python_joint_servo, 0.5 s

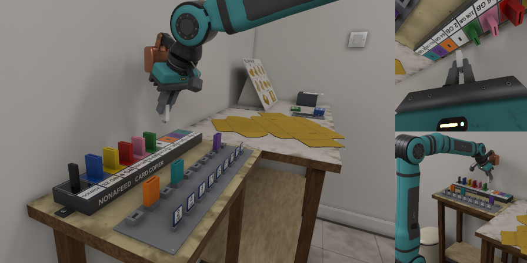R joints 0 1 105 -14 47 28, 761 -45 131, 46 -18 -87, 36 93 0, 11. Camera 415 482 258, 41 -87 -29, -90 -44 4
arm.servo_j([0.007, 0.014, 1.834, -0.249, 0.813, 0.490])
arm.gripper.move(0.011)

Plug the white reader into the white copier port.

arm.servo_j([0.073, 0.047, 1.892, 0.051, 0.674, -0.090])
arm.gripper.move(0.000)
